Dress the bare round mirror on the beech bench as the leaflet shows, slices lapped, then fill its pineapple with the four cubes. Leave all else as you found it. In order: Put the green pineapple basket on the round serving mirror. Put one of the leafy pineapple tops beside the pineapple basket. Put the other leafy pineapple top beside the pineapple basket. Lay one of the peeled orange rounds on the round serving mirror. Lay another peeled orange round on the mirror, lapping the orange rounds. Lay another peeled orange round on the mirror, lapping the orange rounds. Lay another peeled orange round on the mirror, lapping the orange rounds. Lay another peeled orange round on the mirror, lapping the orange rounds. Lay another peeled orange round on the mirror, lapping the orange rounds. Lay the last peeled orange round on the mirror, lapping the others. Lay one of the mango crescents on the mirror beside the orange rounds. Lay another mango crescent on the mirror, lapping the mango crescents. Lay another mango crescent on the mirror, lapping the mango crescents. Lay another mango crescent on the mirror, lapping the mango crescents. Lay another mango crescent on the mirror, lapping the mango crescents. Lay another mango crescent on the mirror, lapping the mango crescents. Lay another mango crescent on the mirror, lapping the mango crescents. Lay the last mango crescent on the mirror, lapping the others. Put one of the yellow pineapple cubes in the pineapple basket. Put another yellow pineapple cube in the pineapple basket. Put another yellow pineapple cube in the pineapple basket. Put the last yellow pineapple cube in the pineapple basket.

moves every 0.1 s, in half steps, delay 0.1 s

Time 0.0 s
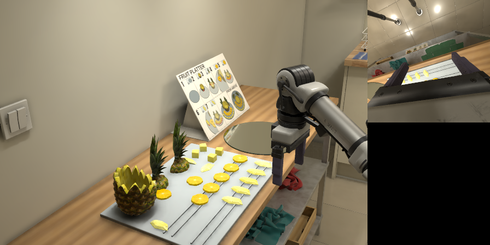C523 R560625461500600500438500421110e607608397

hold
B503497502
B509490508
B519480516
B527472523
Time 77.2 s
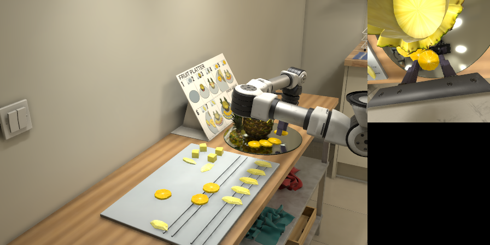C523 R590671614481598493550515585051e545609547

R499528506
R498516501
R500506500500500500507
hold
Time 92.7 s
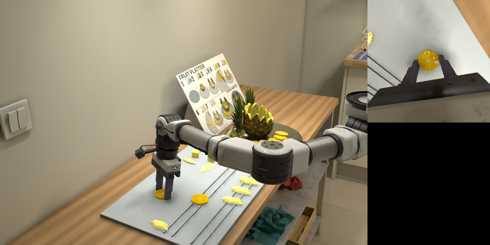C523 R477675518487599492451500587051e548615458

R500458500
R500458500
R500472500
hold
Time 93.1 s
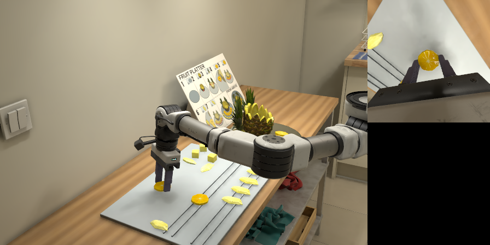C523 R477667518487599492451500587050e548611458

hold
hold
R519500514
R541500530498500501500
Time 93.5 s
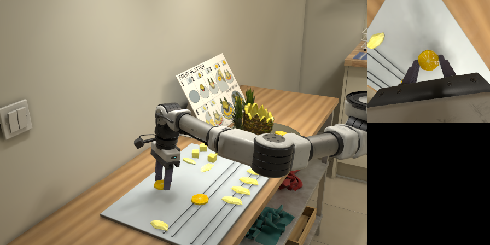C523 R477666518487599492451500587050e548611459

R559500543
R570500548497500499500
R580500555497500499500
R587500563497500499500
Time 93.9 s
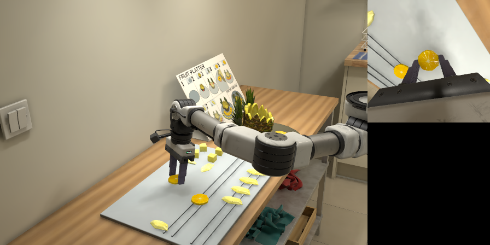C523 R490666526486599491451501587050e549609458

R591500565497500499500
R591500565
R592502564497500499500e484498527
R593502566496500498500
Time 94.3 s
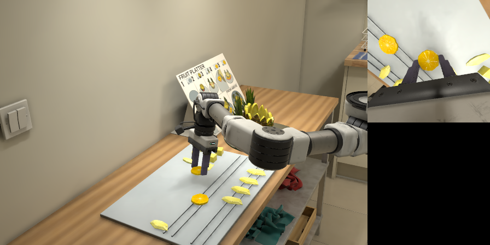C523 R509667539486598489451503587050e548607461

R593500566
R592498567
R591500565497500499500
R591500565
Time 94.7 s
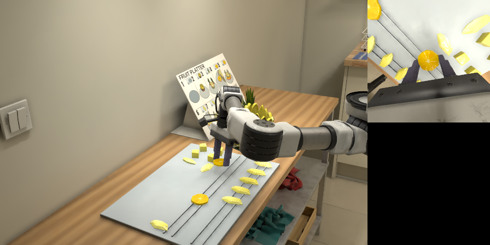C523 R528667553487598487451505587050e543606469

R593502566497500499500
R593500566
R592500567496500498500e477500589
R590500568
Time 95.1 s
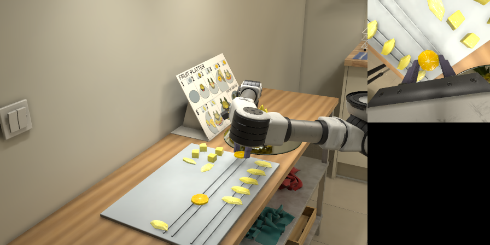C523 R547667566487598485451507587050e539603484

R591502569
R590500568497500499500
R588500572
R586500573497500499500e513478614
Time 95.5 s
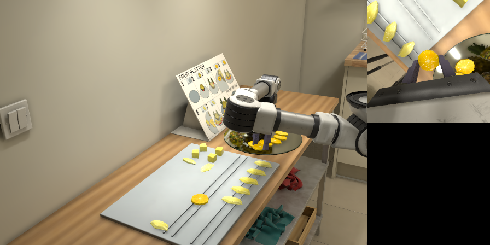C523 R566667579487598482451509587050e536603506

R585500575499504498500e524466613
R582500578497506499500
R577500584497508499500
R570500588497508499500
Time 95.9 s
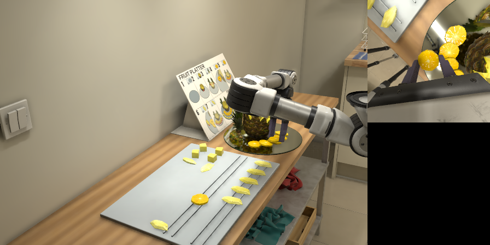C523 R583667595487597480453511588050e541598530

R559500593499506498500
R549500597499500498500
R532500603499494498500
R515502603497490499500
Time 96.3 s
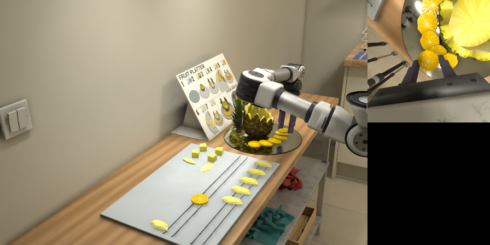C523 R595667615487597478455514588050e550599552

R493506591500492500500
R478514576500496500500
R475526553
R483538533
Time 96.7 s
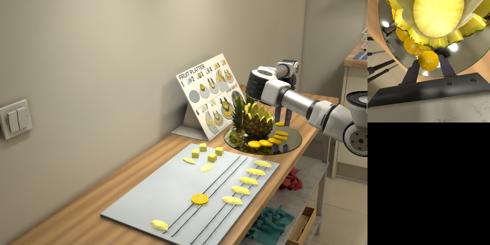C523 R594669632488596476451515586050e560602566

R490538514
R494528506
R498514501
R500506500500500500507
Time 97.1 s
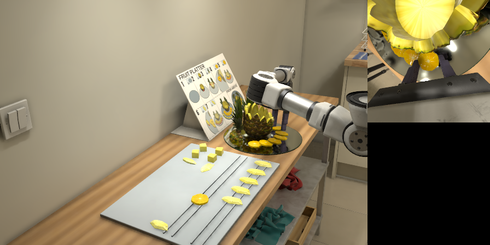C523 R592675635488597477451515586050e561606569

hold
hold
hold
hold
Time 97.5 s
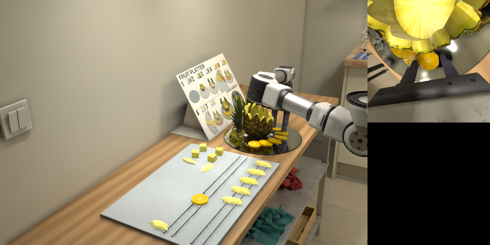C523 R592676635488597477451515586057e561607569

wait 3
R500484500
R501466497
R508452480e489482483
R519452456501498502503e480474470
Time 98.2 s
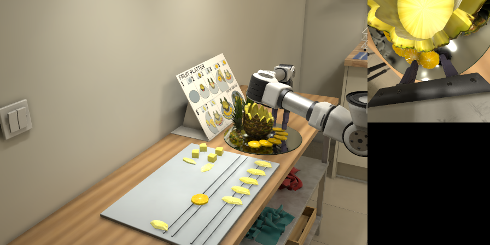C523 R592672635488597477451515586057e561605568

R528466426503502501500e469474456
R529482406503506501500
R512494394500508500500
R489498392500510500500
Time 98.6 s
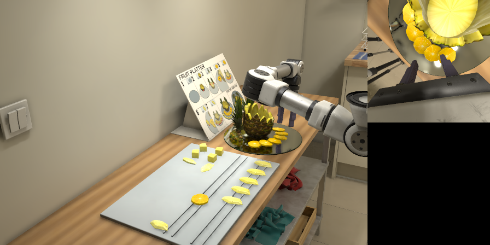C523 R597665622487597479453513587060e555600560

R467500395500506500500
R450498399503500501500
R439498404503492501500
R432498408501488502500e463496385
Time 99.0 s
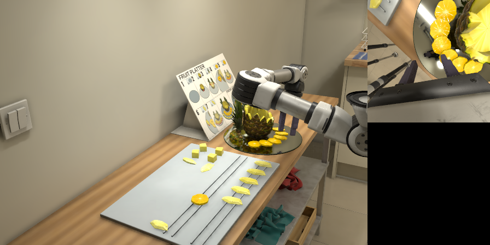C523 R591665600485597481456511589060e545596541

R427498411501484502500
R426500412500482500500
R426498412501478502500
R426498412501474502500
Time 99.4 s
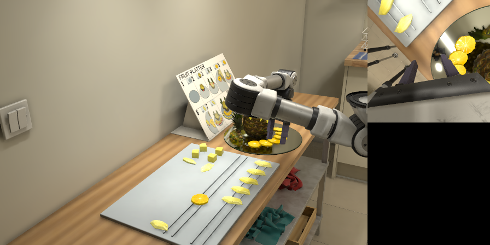C523 R577664582487597481447509584060e539595517

R425498415501476502500e504502378
R423498416501482502500e511508382
R423498416501486502500
R423498416501490502500
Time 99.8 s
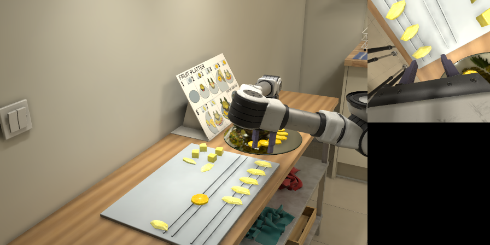C523 R562664564489598481434507575060e539595492

R422498417502490503500
R422498417502490503500
R421498416501492502500e541512409
R422498417501492502500e541512420
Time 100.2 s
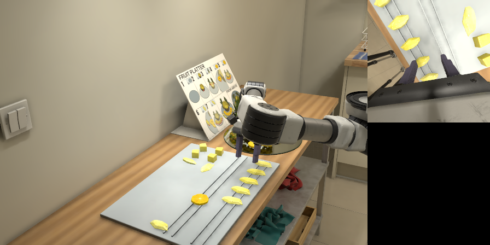C523 R546664548489598482428505570060e546596469

R422498417501492504500e542510429
R422496417501490504500e542508436
R422498417501490502500
R422500417501490502500
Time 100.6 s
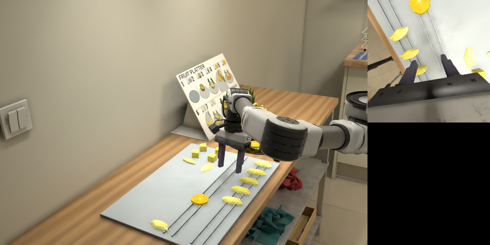C523 R529663531488598482424503565060e554599454

R423502419501492502500
R427504421502492503500
R437510434501492504500
R453516450499494503500
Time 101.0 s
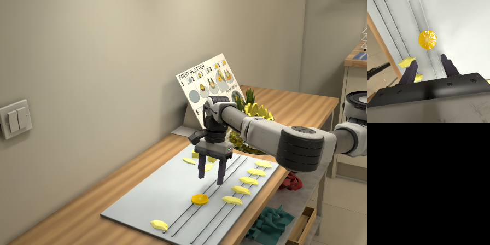C523 R513663514489598483420501560060e561601445

R474512474
R492504491
hold
hold
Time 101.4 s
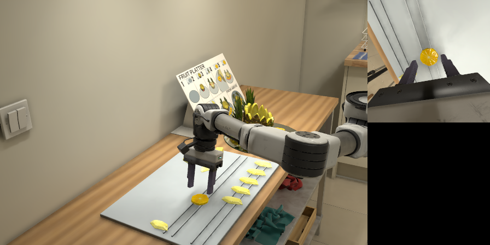C523 R507666508488598483419500558060e563602443

R500500500
hold
hold
R500520500
R499540498
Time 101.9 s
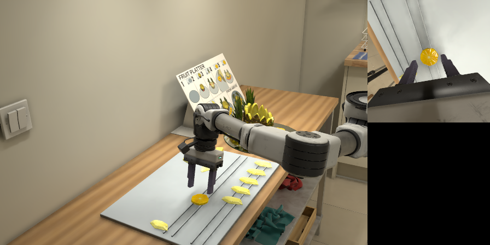C523 R507666508488598483419500558060e563602443

R499546498
R500538500
R500522500
hold
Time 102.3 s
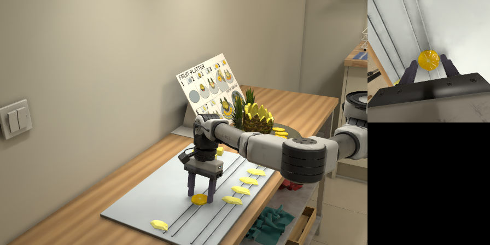C523 R507674507488598483419500558060e562606443

hold
R500500500500502500497
hold
hold
hold
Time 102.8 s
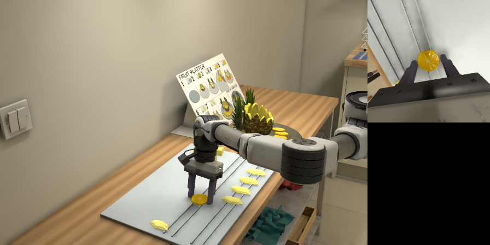C523 R507675507488598483419500559060e562606442

hold
R500500500500498500497
hold
R500500500500500500497
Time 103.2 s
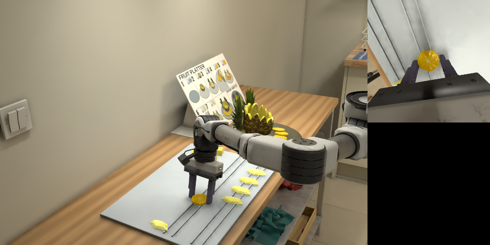C523 R507675507488598483419500559054e562606442

hold
hold
R500498500500500500497
R500484500
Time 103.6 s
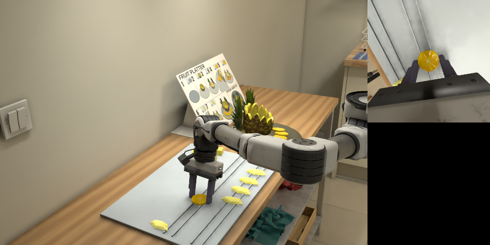C523 R507675507488598483419500559052e562606442

R500470500
R500458500
R500458500
R500472500
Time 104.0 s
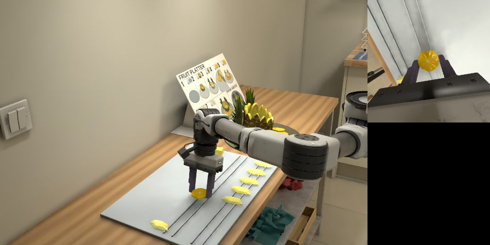C523 R507668507488598483419500559051e562604443

hold
hold
hold
R515500519e493506504
R532500538
